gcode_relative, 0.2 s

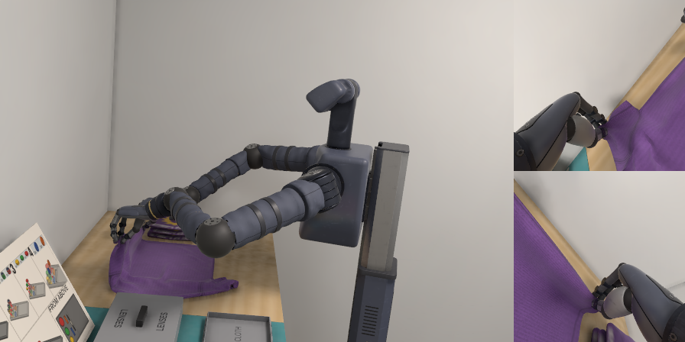R 715 -105 870, 43 -24 -87, 90 24 37, 0, tips 13 36 125, 21 49 125, 4 49 126, -12 46 122, -27 49 110. L 633 224 941, 37 9 -92, -93 10 -36, 0, tips 15 -37 125, 23 -51 126, 4 -52 126, -12 -47 122, -28 -49 109. Base. Camera -98 1748 1536, 21 -95 -21, -97 -24 9

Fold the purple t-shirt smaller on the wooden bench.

T1 G91 G1 X-6.3 Y-2.3 Z-0.2 A-0.3 B-1.5 C-0.4 S0.0
T2 G91 G1 X-18.3 Y-4.9 Z-2.2 A0.0 B-1.5 C1.5 S0.0
